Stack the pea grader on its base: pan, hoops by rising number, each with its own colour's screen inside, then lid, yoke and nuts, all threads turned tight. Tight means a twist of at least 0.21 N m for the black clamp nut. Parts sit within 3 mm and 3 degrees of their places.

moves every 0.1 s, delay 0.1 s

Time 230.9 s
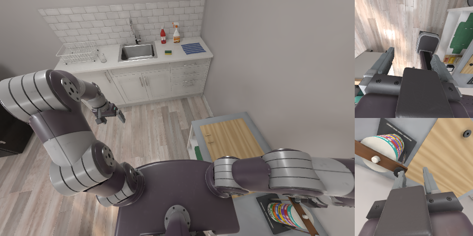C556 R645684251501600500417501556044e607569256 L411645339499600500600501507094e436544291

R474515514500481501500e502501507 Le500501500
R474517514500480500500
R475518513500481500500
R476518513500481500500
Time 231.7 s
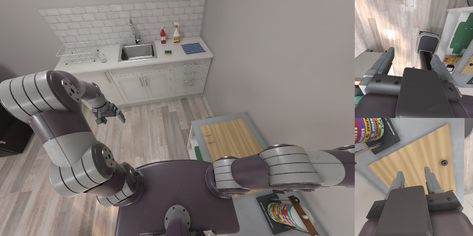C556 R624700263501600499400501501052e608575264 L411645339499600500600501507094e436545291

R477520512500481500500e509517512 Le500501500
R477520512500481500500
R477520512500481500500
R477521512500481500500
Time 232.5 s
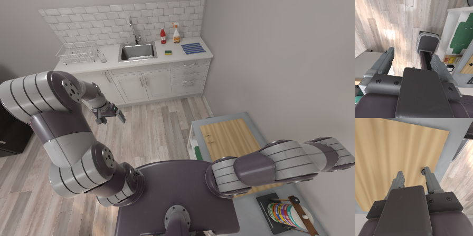C556 R603719275500600499418500443052e612595279 L411645339499600500600501507094e436545290

R477520512500481500500
R477523512500482500500
R476526513501484500500
R479526511501489500500
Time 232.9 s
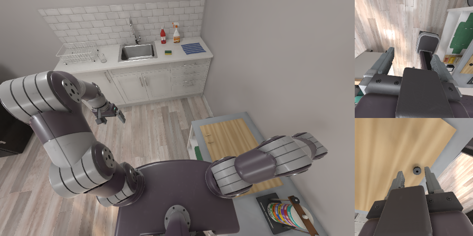C556 R595728280500600499434499425052e611604286 L411645339499600500600501507094e436545290

R486522507500494500500
R493514503
R497505501
hold
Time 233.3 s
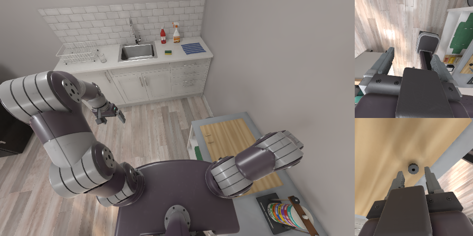C556 R589738284500600499443499418052e607615293 L411645339499600500600501507094e436545290

hold
hold
hold
R500500499
R500500498
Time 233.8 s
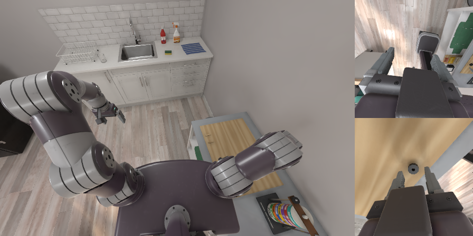C556 R589738284500600499443499418052e607615293 L411645339499600500600501507094e436545290

hold
hold
hold
R499503501
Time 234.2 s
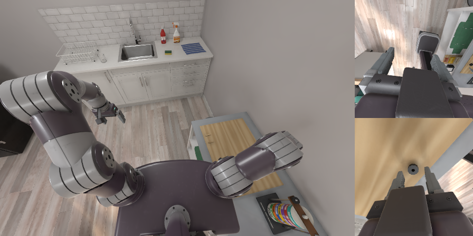C556 R589738284500600500443500418052e607615293 L411645339499600500600501507094e436545290

R499508502
R499514502
R499518502
R499516501
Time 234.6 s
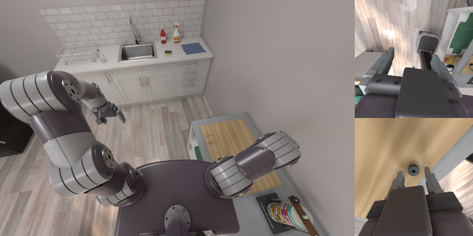C556 R589742284500600499443499418052e607618294 L411645339499600500600501507094e436545290

R500511500
R500505499
hold
hold
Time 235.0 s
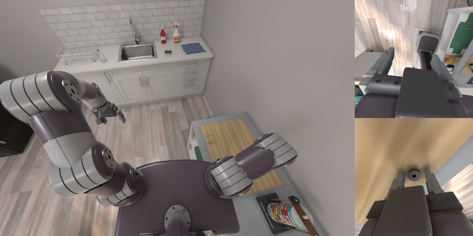C556 R588747285500600499443499418052e606624294 L411645339499600500600501507094e436545290

R499499499501500500460
R499499499501500500460
R500499499500500500460
R500499500500500500490
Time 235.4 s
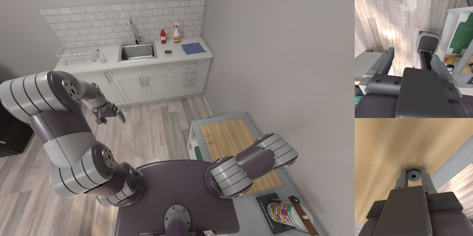C556 R588747285500600500443500418030e606624293 L411645339499600500600501507094e436545290

R500499500500500499490
R500499499500500499490
R499499499500500500500
hold
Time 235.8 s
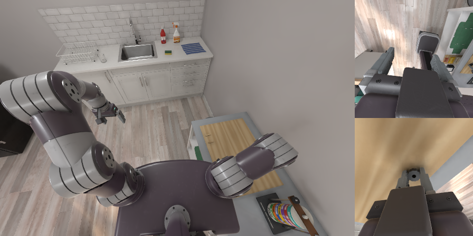C556 R589747285500600500443500418030e606624294 L411645339499600500600501507094e436545290

hold
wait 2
R500491499
R500481499
R502471498
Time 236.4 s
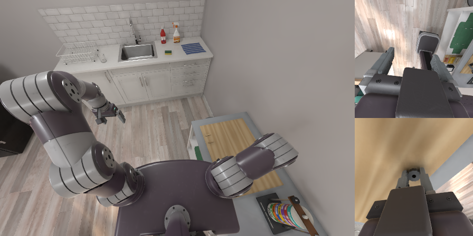C556 R588746285500600500443500418030e606622294 L411645339499600500600501507094e436545290

R505465494500499500500
R514463484500496500500
R524465475500493500500
R531468468499491501500
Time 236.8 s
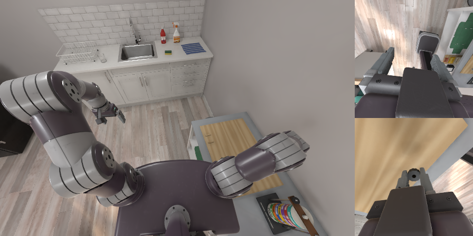C556 R592732281501600501445501416030e609608288 L411645339499600500600501507094e436545290

R534468466499489501500
R534469466499488500500
R533469466499488500500
R533468466499488500500
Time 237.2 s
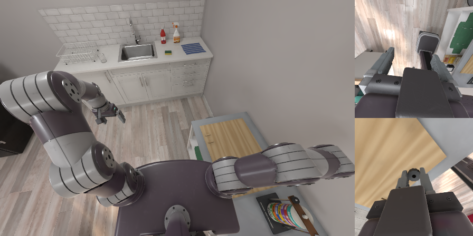C556 R607717267500600501461501408030e612589265 L411645339499600500600501507094e436545291

R533468467499488500500
R534469466499488500500e499472473 Le500501500
R534469467500488500500
R533469467500488500500
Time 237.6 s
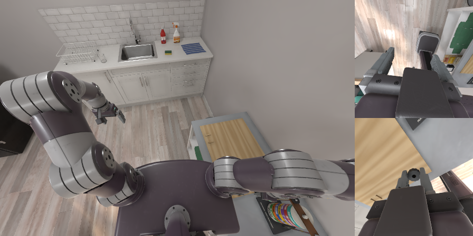C556 R621704252500600500478500403030e611577253 L411646339499600500600501507094e436546290

R534469466500489500500
R533469466499489500500
R533469466499488500500
R533470466500488500500
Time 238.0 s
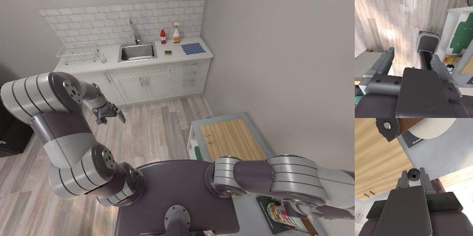C556 R633692240500600500492500400030e608571247 L411646339499600500600501507094e436546291

R533472466500488500500
R535474465499489499500
R535478465499489499500
R535486465500492500500
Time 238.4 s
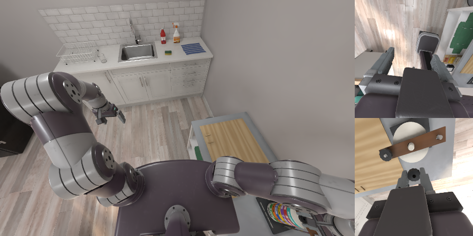C556 R650679223500600500512500401030e608571240 L411646339499600500600501507094e436546291

R533494467500495500500
R524501476
R514504486
R505503494
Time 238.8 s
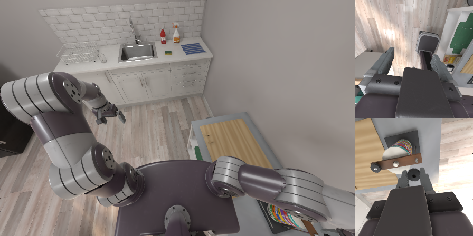C556 R661677211499600501519501402030e611579235 L411645339499600500600501507094e436546291

hold
hold
hold
R499500501
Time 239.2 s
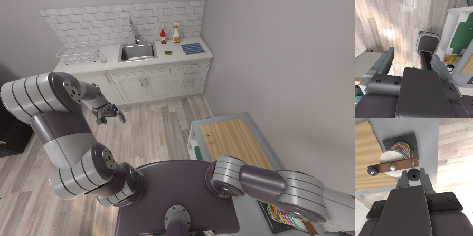C556 R663677209500600500519500402030e612581234 L411646339499600500600501507094e436546291

hold
R499500501
R499499502
hold
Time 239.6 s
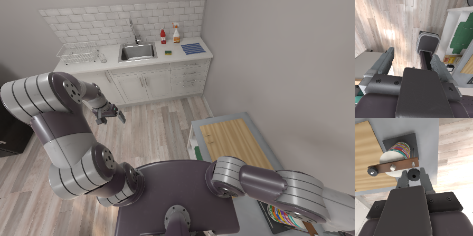C556 R663678210500600500518500402030e612581234 L411646339499600500600501507094e436546291

hold
hold
R497511500
R497521500
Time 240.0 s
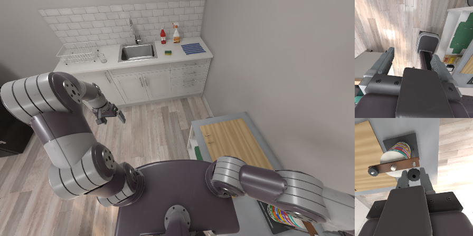C556 R663678210500600500518500402030e612581234 L411646339499600500600501507094e436546291

R498521500
R499515501
R499512501
R498510501
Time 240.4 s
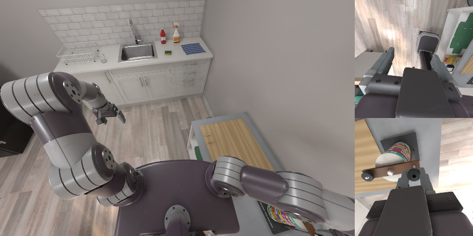C556 R662687210500600500518500402030e614587233 L411645339499600500600501507094e436546291

R498505500
hold
hold
hold
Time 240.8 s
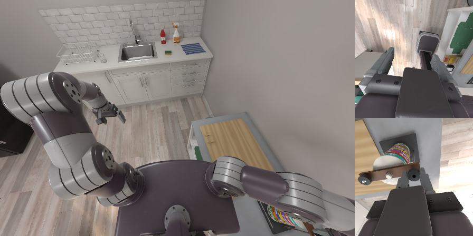C556 R662689210500600500518500402030e614588233 L411646339499600500600501506094e435546291

R497505501
R498509501500504500500
R498508501500523500500
R498502501500544501500
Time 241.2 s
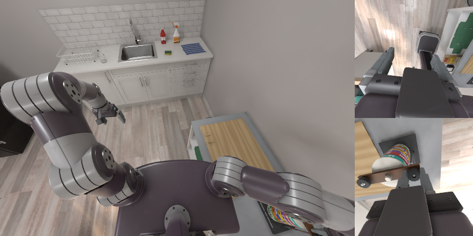C556 R663691210501600500512500401030e615589233 L411646339499600500600501507094e436546291

R497501501501555501500
R497501501501556500500
R497501501501557500500
R498501501501557500500
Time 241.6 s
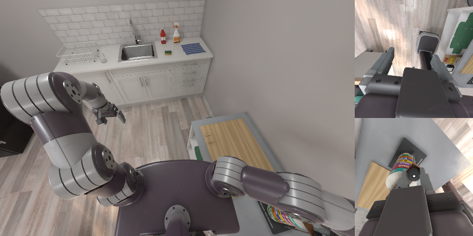C556 R663691210501600499439500421030e615590233 L411646339499600500600501507094e436546291

R498501501501557500500
R498501501501557500500
R498501501501557500500
R498501501501557500500
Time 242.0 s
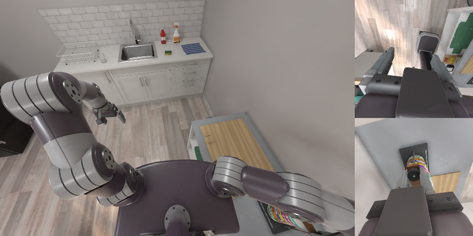C556 R663691210500600499400500504030e615590233 L411646339499600500600501507094e436546291

R498501501501557500500
R498500501501557499500
R498500501501557499500
R498500501501557500500
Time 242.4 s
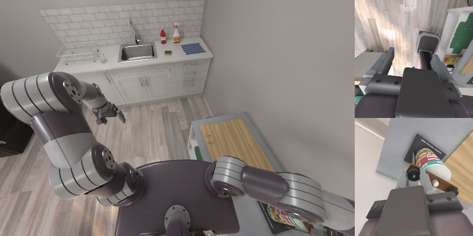C556 R663691210500600500436500577030e615590233 L411646339499600500600501507094e436546291

R498500501500557500500
R498500500500553500510
R498500500501534500509
R499499500
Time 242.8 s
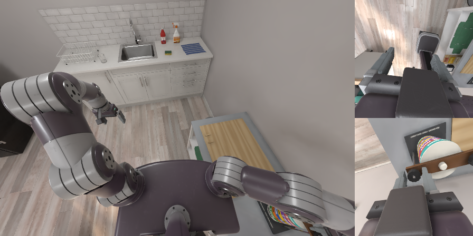C556 R663692210500600500497500600040e615591233 L411646339499600500600501507094e436546291

R499500501500502500500
R499501501500496500500
R499500501500477500500
R499499500499456499500
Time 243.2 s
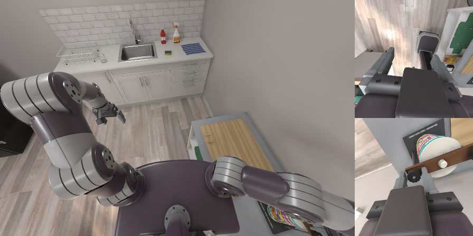C556 R663692210500600500496500600039e615591233 L411646339499600500600501507094e436546291

R499499501499445499500
R498499501500444500500
R499499501500444500500
R499499500500444500500
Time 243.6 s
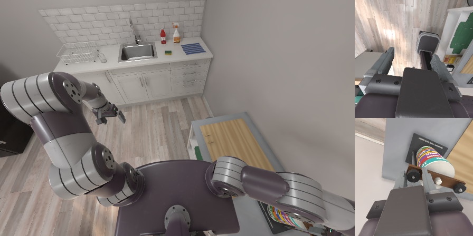C556 R663693210500600500426500567039e615591233 L411646339499600500600501507094e436546291

R498498500500443500500
R498499500500443500500
R498499501500444500500
R498499501499444500500
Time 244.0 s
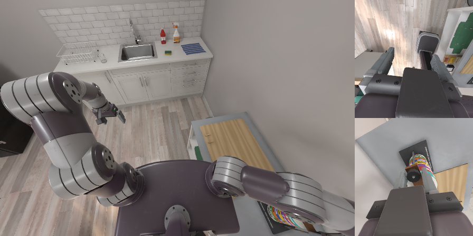C556 R662693210500600500402500480039e615591233 L411646339499600500600501507094e436546291

R499498500499443500500
R499499500500443500500
R498499500500444500500
R498499500500445500500
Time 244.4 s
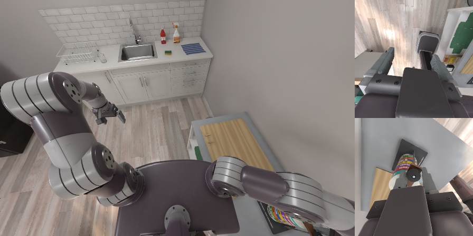C556 R663692210500600500441500419039e615591233 L411646339499600500600501507094e436546291

R499499500500444500500
R499499500500443500500
R499499500499443500500
R499499500499444500500
